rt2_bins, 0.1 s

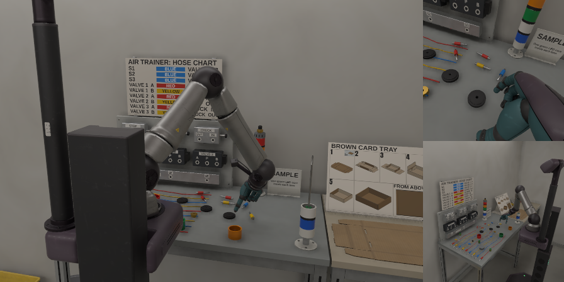R 485 -222 82, 2 43 -90, 100 -6 -1, 52, tips 15 1 125, 15 92 126, 6 44 74, -10 40 66, -21 39 60. Base. Camera -801 -381 641, 95 20 -24, 21 -98 1

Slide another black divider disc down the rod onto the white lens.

0 135 134 125 128 128 128 117 128 128 128 128 128 128 128 128 128 128 128 128 128 128 128 128 128 128
